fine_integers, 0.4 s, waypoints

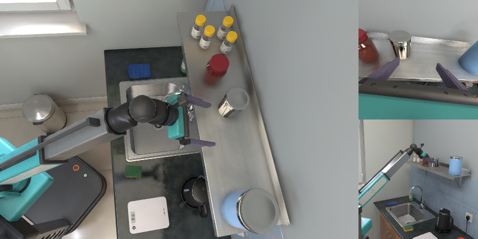R 658 -569 1584, 52 -64 -56, -77 -64 1, 128. Camera 337 -548 2359, 33 8 -94, 59 -80 13
65779,-56884,158358,22341,-10477,11799,12773

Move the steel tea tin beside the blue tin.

73079,-52840,157892,22599,-10438,11717,12773
